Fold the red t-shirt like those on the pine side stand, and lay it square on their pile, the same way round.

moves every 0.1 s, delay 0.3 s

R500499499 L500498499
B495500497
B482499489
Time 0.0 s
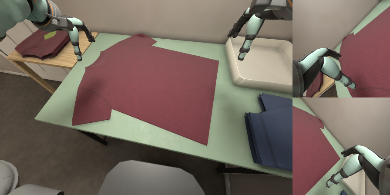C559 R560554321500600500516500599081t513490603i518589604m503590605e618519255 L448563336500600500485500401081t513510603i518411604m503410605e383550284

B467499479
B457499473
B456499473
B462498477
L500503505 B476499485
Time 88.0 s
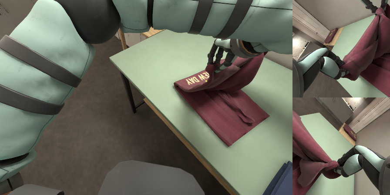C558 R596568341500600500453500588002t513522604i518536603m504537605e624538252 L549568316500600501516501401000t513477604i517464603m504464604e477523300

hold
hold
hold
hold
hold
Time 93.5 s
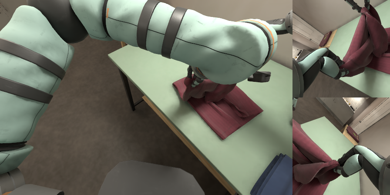C559 R580571333500600500454500589002t513522604i518536603m504537605e626537249 L534576309500600501498501400000t514476604i517463603m504464604e462527307

R512507496502500500500 L511502496501501500500
R513507496502500501500 L512504495502501500500
R514507496502500501500 L513504495
R514507496502500501500 L513505495502501499500e514511497
R514507495502500501500 L512505495502501499500e514512497
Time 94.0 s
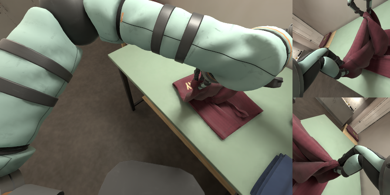C559 R586576332499600502454498589002t513522604i518536603m504537605e628539245 L540578308500600502497502400000t514476604i518463603m504464604e467528306

R512508494502500501500 L511506494
R511508493502500500500 L511506494502501500500
R510508493502500500500 L510506493
R510509493502500501500 L509507492501500499500
R509509493502500501500 L508507493502500499500
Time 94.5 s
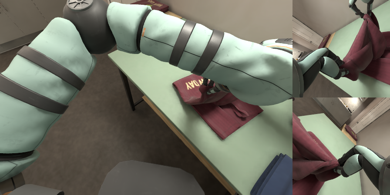C559 R594581329497600506454493588002t513523604i518537603m504537605e630540238 L548581305500600505496505400000t514476604i518463604m504464604e475531303

R509509493502500501500 L508507493
R508509493 L508508493501501500500
R508508493502500501500 L508509493
R508508494 L507509493501500499500
R507508493502500501500 L506509493501500499500
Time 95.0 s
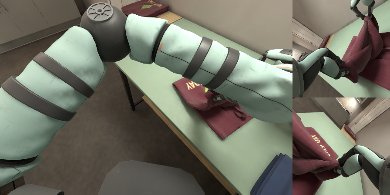C559 R600587326495599510454489588002t513523604i518537604m504538605e631540232 L553586302500600508496508400000t514476604i518463604m504464604e482533300

R507507493 L506508493501501500500
R506507493501500500500 L505508493501501500500
R505507494502500500500 L504508494e507514497
R504506494502500501500 L504507494501500499500e507517497
R504505495 L504506494e505516497
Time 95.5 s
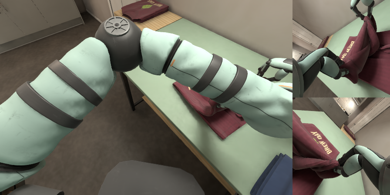C559 R605593323493599513454486588002t513523604i518537604m504538605e632540227 L558592299500600510494510401000t514476604i518463604m504464604e487537297

R503503495501500500500 L503505495e505514497
R501501496 L501503497e502509499
L499500498e501505500
hold
hold
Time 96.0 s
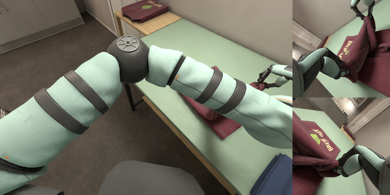C559 R607597321492598515454483587002t513523604i518537604m504538605e632539224 L560597296501599510495511401000t514476604i518463604m504464604e490544296

hold
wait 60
R499499499
R500501498 L499500497500501500500
R501503496501500501500 L501503495498503501500e502500498
R502504494 L502505494497503501500e502499498
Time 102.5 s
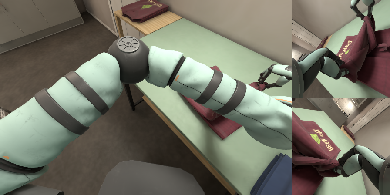C559 R607596321492599515454483587002t513523604i518537604m504538605e632539224 L560597296501599510495511401000t514476604i518463604m504464604e490545296

R503505492 L502505493497503500500e501501499
R503507492501501500500 L502506493497504500500e501505500
R503508493501501501500 L502507492497505500500
R503509492501500501500 L502508492497505501500
R503508491 L502508492497505501500e502506498
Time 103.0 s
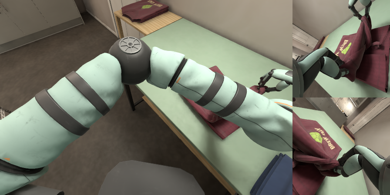C559 R609600318492598517455481587002t513523604i518537604m504538605e632539223 L562600293501600506489506401000t514476604i518463604m504464604e490544295

R503508491501501501500 L503509491497505500500e500506499
R503509492502501501500 L503509491497505500500
R503509492 L502509492497505501500
R503509493501500500500 L501508493497505500500
R502508493501501500500 L501508494498505500500
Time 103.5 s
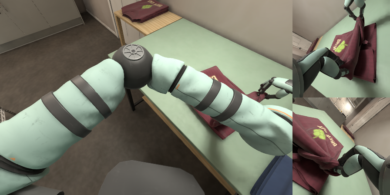C559 R611606314490598519456479587002t513523604i518537604m504538605e632538220 L564606289500600501480500402000t514476604i518463604m504464604e491548295

R502507493501501500500 L501508494498505500500e501503499
R502506494501501501500 L501506494499504500500
R501505496 L500504495499503500500
R500502497501500500500 L500502497499502500500
hold
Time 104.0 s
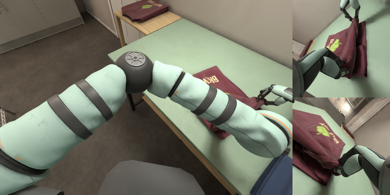C559 R613611311489597521457476587002t513523604i518537604m504538605e632539218 L565611286499600496471496404000t514476604i518463604m504464604e491551294

hold
Li497518489
R500498499499500499500t502523492i498491495m500498497 Lt501478492i498509495m500500498e502494499
R500497499t500504499i501515503m499516501 L499498498t499497499i500487502m499482502
R499497499499500499500t499488501i500530503m500530502 L499497499t499513501i501472502m500469502
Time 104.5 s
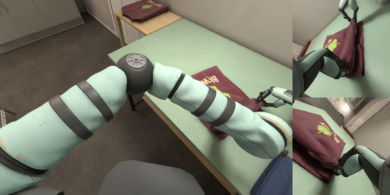C559 R613612310489597522458475587002t513523604i518537604m504538605e633540217 L566612285498600495469495405000t514476604i518463604m504464604e491552294

R499497499t499483501i499528501m500528500 L499497499t498518501i500468501m500474501
R499497499499500499500t499482500i498520498 L499497499t499518501i499477499
R500497499498500499500t500492499i499510498 Lt500508500i499490499m500492499
R500497498t500498500i500504500 L499498498
R499497498499500499500 L499497498i500501500
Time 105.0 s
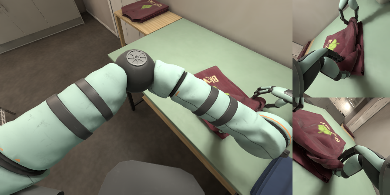C559 R613612310490598520457478588040t513513605i518564606m503566606e632539217 L566612285498600495469495405039t513487605i519435606m503436606e492550294

R499497499499500499500 Li500501500e499507500
R499497499499500499500t500501500
R499497499499500499500 L499498499
R499497499499500499500
L499497498
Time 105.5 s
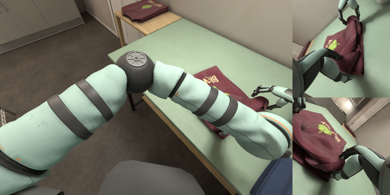C559 R614611310492598517457481588049t512508605i518570606m503570605e632538218 L566611285498600495469495405049t513492605i518430605m503430605e492551294

R499498498499500500500
hold
hold
R499498500
R499497500t500497500i500502500m500502500 L499498500t500502500i500498500m500497500
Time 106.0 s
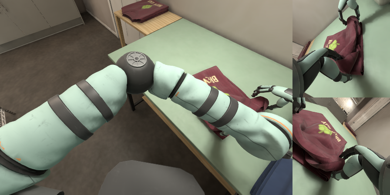C559 R614611309492599515457483589049t512509604i518570606m503570605e632538218 L566611284498600495469495405049t513492605i518430605m503430605e492551294

R499489500t500496500i500504500m500504500 L499490500t500504500i500495500m500495500e500492500
R498480500499500499500t500496500 L498481500i500496500m500496500e500484501
R497476501 L497477501e499479501
R497475503499500499500 L497476504e496480502
R495478506498500499500 L496478507499499500500
R493482510497500499500 L494482510500497500500
R490485518497500498500 L490485517502494500500
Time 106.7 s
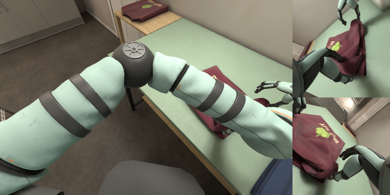C559 R614604310493599514457484589056t512505604i518574606m503574605e631534217 L566604285498600495469495405056t513495605i518426605m503426605e491545294

R486486525497499498500 L486487524502491499500
R482488530497499498500 L483489530503488499500
R479490533497499498500 L481491533503486500500
R479493534497500498500 L481493534502487500500
R480496532498500499500e491514540 L482496532501488500500
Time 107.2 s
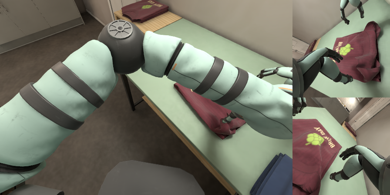C559 R609595318496600509456490589056t512505604i518574606m503574605e632538224 L562596293500600497477497403057t513495605i518426605m503426605e487537298

R480498530499499499500 L483499531501489500500
R481499528499499498500 L484500529501491500500
R482501527 L484501528500492500500
R482501527500500499500 L485502528500492500500
R483503526499500499500 L485504527500492500500e493510506
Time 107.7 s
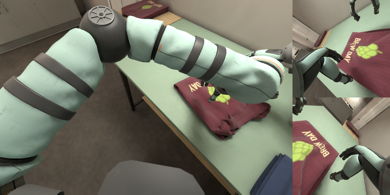C558 R599594337498600503454496589056t512505604i518574606m503574605e629548244 L552594312500600500501500400057t513495605i518426605m503426605e480535301

R484504524 L486505526501493500500e493512506
R485505522 L487505524501494500500
R487505520 L488505521500494500500
R488505517500499499500 L489505518500495500500
R489505514 L491505514501497500500
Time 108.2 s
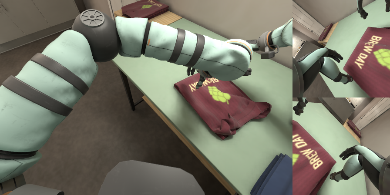C559 R590595351500600500454500589056t512505604i518574606m503574605e621553260 L545596328500600499516499401057t513495605i518426605m503426605e474537305

R493502508 L494503508501498500500
R497500502
hold
hold
L499498499
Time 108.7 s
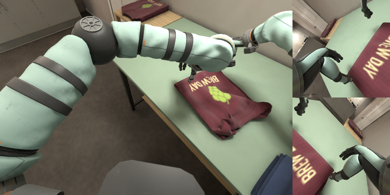C559 R585599360500600500453500588056t512505604i518574606m503574605e613556269 L540599337500600500524500403057t513495605i518426605m503426605e472540306

hold
R498500499 L498500499500499500500
R498503499 L498504499500498500500
R498507499 L498508500500496500500
R498510500500501501500 L498511500500495500500
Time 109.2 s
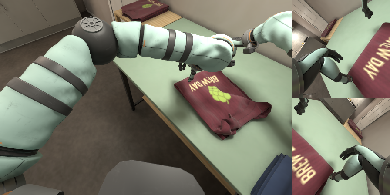C559 R585599361500600500453500588056t512505604i518574606m503574605e613556269 L540599337500600500524500403057t513495605i518426605m503426605e472540306

R497513500 L498513500500496500500
R497514500 L498513500500496500500
R497514500 L498513500
R498514499 L498514499500498499500
R498514499 L498515499
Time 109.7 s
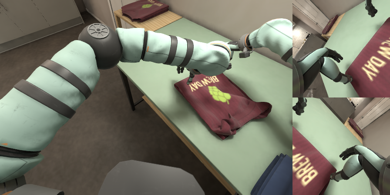C559 R584604361499600500454500589056t512505604i518574606m503574605e613559270 L540605338500600500531500405057t513495605i518426605m503426605e474544305

R498513499 L498513499
R499512499 L498512499
R499510499 L499510499
R499506499 L499506499
hold
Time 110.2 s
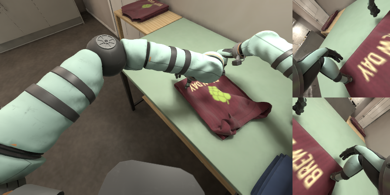C559 R583613361500600500454500589056t512505604i518574606m503574605e611563270 L539613338500600499534499406057t513495605i518426605m503426605e475549305

L498499499
hold
hold
R498498501 L498498501
R497499502 L498498502
R496498503 L497499503
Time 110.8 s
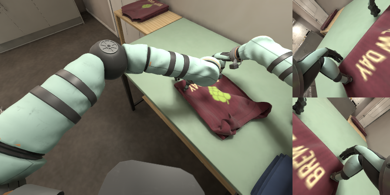C559 R583617361500600500454500589056t512505604i518574606m503574605e611565270 L539617338500600499534499406057t513495605i518426605m503426605e475551305

R496498504 L496499504501500500500
R495498505 L495498505t499500500
R495498505 L495498506
R496498505t501500500 L495498506
R495498505 L495498505
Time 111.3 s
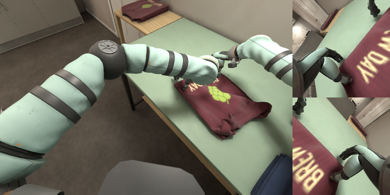C559 R582617363499600500454500589057t512504604i518574606m503574605e609566272 L538617340500600500534500406057t513496605i518426605m503426605e475552305

R495498505 L495498505t500499500
R495498505 L496499505
R496498505501499499500 L496499505t500498500
R497498504 L496498505
R496498503500500500500 L496498504
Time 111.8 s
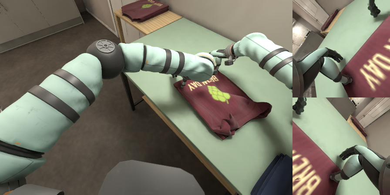C559 R580617367499600500454500589057t513504604i518574606m503574605e605566275 L536617343500600500534500406058t512497605i518426605m503426605e473552306

R496498502 L497499502
Rt499501500
R499498499
R499498499 L499498499
hold
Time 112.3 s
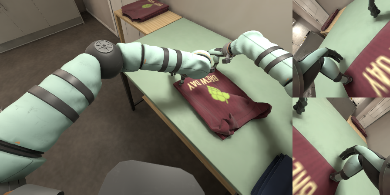C559 R579617369500600500453500588057t513504604i518574606m503574605e602566277 L535617346500600500534500406057t513496604i518426605m503426605e472552306

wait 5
R500492498 L499492498
R500486497 L499485497
R501485494e504491499 L500485495500500501500
R502487491 L502488492t500501500
R505492486 L504492487
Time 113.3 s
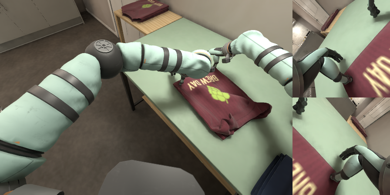C559 R579616370500600500453500588057t512504604i518574606m503574605e602566277 L535616346500600500534500406057t513495604i518426605m503426605e472552306

R508497482 L506497484
R508498482 L507498484
R506499485 L506500486
R504505490 L503505491
R502511494 L501511495
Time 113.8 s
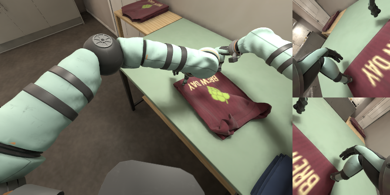C559 R582612364500600500453500588057t512505604i518574606m503574605e609562273 L537612341499600500534500406057t513496605i518426605m503426605e474549305

R500514496 L500514497
R499513498 L499513498
R499507498 L499507499
hold
Rt501499500 Lt500499500
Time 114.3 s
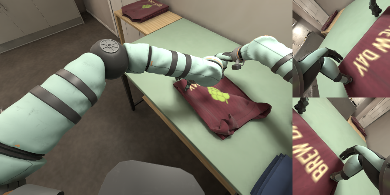C559 R584616360500600500453500588057t512505604i518574606m503574605e613564268 L540616337499600500534500406057t513496605i518426605m503426605e476551304

hold
R499499500
R498499501t502499500 L498500500
R497499502 L497500502
R497499504 L496500503t501499500
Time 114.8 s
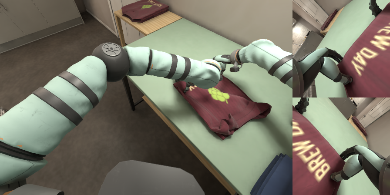C559 R585619360500600500453500588056t512505604i518574606m503574605e612566269 L540618337499600500534500406057t512496604i518426605m503426605e477553304

R496499505 L495500504
R495499506 L495500505t500497500
R495499506t501503501 L495499506
R495499506t500504501 L495499507501501500500t500495500
R495499506 L495500507t499495501
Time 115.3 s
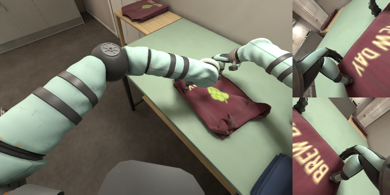C559 R584619362500600500453500588059t513502604i518574606m503574605e610566271 L539619339499600500534500406059t513498604i518426605m503426605e476553305

R495499506t500506501 L495500506t499494501
R495500506t500506500 L495500505
R496500506 L495500505
R496500506t499507500 L495500506t499493500
R496499505 L496500506
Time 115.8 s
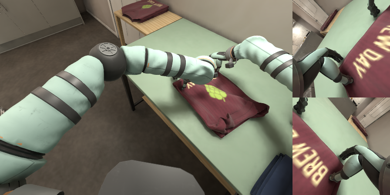C559 R582619365500600500453500588060t513501605i518574606m503574605e606566274 L537619342500600500533500406060t513498604i518426605m503426605e474553305

R496499504t499507500 L496500504t499493500
L497500502t499493500
Rt500506500
Lt500493500
Lt500493500
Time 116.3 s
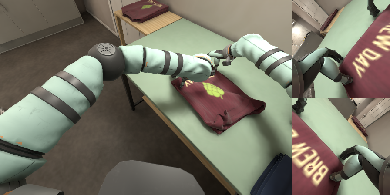C559 R580619369500600500453500588057t513504605i518574606m503574605e603567277 L536619345500600500533500406058t513497605i518426605m503426605e473554306

R499500500
hold
Rt500504500
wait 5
Rt500504500
hold
L498500501t500495500
R498498499t500503500 L498498502501499499500
R498497499 L498497502
R497497499 L497497502
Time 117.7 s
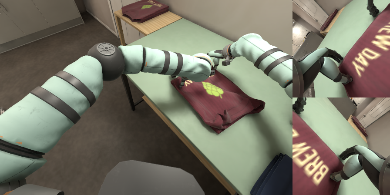C559 R580619369500600500453500588056t513505604i518574606m503574605e603567277 L536619345500600500533500406056t512495604i518426605m503426605e473554306

R497497500 L497497502
R497498501 L497498502
R496498501 L497498503t500498500
R496498502 L497498504t500499500
R496498503t500501501 L496499504t500500501
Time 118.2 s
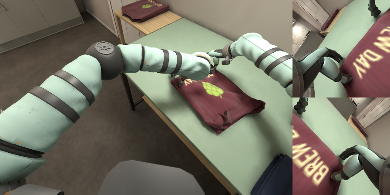C559 R579618369500600500453500588056t512506604i518574606m503574605e603566277 L535618346501600500534500406054t513493604i518426605m503426605e472553306

R496498504 L496499504t500501500
R496499504 L496499505t500501500
R496499504500501500500t500501500 L495499505
R496499505t500501500 L496499504
R497499505 L496499503t500499500
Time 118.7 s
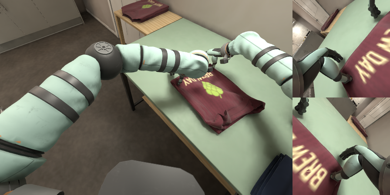C559 R578618371500600500453500588056t512505605i518574606m503574605e600566279 L534618348501600500534500406055t513494605i518426605m503426605e472553306

R497498503 L496499503
R497498501t500501499 Lt500499500
hold
Rt501501499
hold
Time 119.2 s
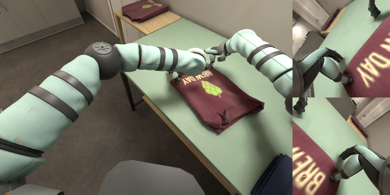C559 R577618374500600500454500589057t512505605i518574606m503574605e596566282 L533618351500600501534500406057t513496605i518426605m503426605e471554307

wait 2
R499499498500500499500 L499499499499500500500
R499499498499500499500t500501501 L499499498498500500500
R499499498498500499500 L499500498498500499500
R499500498498499499500 L499501498498500499500
R499500498498499499500 L499500498497500499500
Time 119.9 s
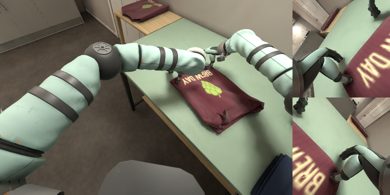C559 R577618374501600500454501589057t513505604i518574606m503574605e596566282 L533618351500600499534499406057t513496604i518426605m503426605e471554307

R499499498498500499500 L499500498
Lt499500500
R499499498 Lt499501500
Rt500499500
L499499499
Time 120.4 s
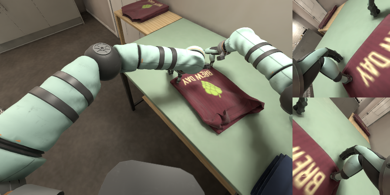C559 R577619374502600495453505588056t513505605i518574606m503574605e593566283 L533619350502600495534495406056t513494605i518426605m503426605e471555307

Lt499502500
Rt500498500 L499500499
R499500498
hold
L499500499t499502500
R499500498 L499501499
Rt500498499
R499501498t500497499
Lt500503500
hold
L499501498
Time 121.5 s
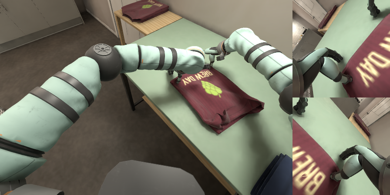C559 R577619374502600495453505588056t513505605i518574606m503574605e593566284 L533619351502600495534495406056t513495605i518426605m503426605e471555307

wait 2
Rt500503501i500499500m500497500 Lt499499500i500503500m500503500
Rt500506501i500497500m500495500 Lt500496500i500505500m500505500
Rm500495500 Lt500496500i500505500m500505500
Ri500497500m500495500 Lt500496500i500505500m500505500
Ri500496500m500495500 Lt500495500i500505500m500505500
Rt500504500m500495500 Li500505500m500505500
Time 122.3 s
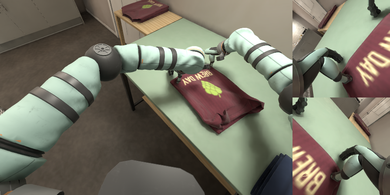C559 R577619374502600495453505588052t512506604i518572606m503571605e593566284 L533619351502600495534494406051t513494605i518430605m503429605e471555307

Rt500499500i500496500m500495500 Lt500495500i500505500m500505500
Ri500495500m500495500 Li500505500m500505500
Ri500495500m500495500 Lt500495500i500505500m500505500
Ri500494500m500495500 Li500505500m500505500
Ri500494500m500495500 Lt500494500i500505500m500505500
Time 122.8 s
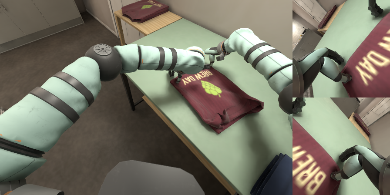C559 R577619374502600495453505588046t512507605i518567606m503563605e593566284 L533619351502600495534494406043t513492604i518437605m503437605e471555307

Ri500493500m500495500 Lt500499500i500505500m500505500
Ri500493500m500495500 Li500505500m500505500
Ri500493500m500495500 Li500505500m500505500
Ri500493500m500494500 Li500505500m500505500
Ri500493500m500494500 Li500505500m500505500
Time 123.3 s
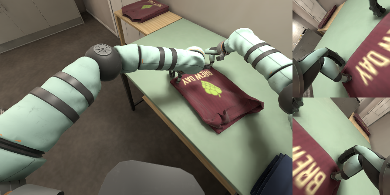C559 R577619374502600495453505588038t512506605i518557606m503556605e593566284 L533619351502600495534494406035t513492604i518445605m503444605e471555307

Ri500493500m500494500 Li500505500m500505500
Ri500493500m500494500 Li500505500m500505500
Ri500492499m500494500 Li500505500m500505500
Ri500492498m500494500 Li500506500m500505500
Ri500494498m500494499 Li500506499m500505500
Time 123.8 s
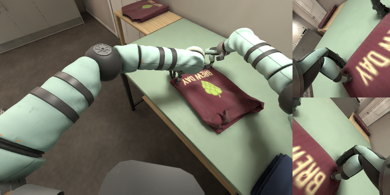C559 R577619374502600495453505588028t512506605i518547606m503547606e593566284 L533619351502600495534494406028t513493604i518452606m503452605e471555307

Rt501508500m500498499 Li500506499m500506500
Rt501521498i499491496m501495497 Lt500494500i500502500m500502500
Rt502533493i498485492m501492495 Lt501481498i499508497m500504497
Rt503538488i496482489m501489494 Lt502469493i498515492m501508495
Rt503531489i497488492m501491496 Lt503462489i497520489m501511494
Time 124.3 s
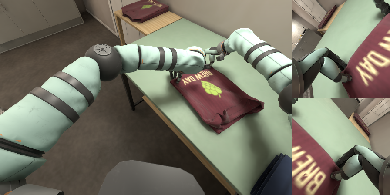C559 R577619374502600495453505588019t513508605i518538604m503540605e593566284 L533619351502600495534494406020t513493604i518459605m503460606e471555307

R498501500 L498502501500500500500t502468489i497516490m501510496
Rt503530488i498487491
R499501499t503531488 Lt502470488
Rt503531488 Lm501506496
Lt502470488
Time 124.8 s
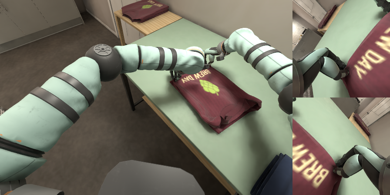C559 R577619374502600495453505588001t513520604i517532602m504535603e593566284 L533620351502600495534494406000t514478603i517465603m504466603e471555307

Rt503531487
Lt502470487
Lt502470487
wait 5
R499498499 L498498500
R499496499501500500500 L498495500501500501500
R498493499 L499493500
R499490497 L499491499502500500500
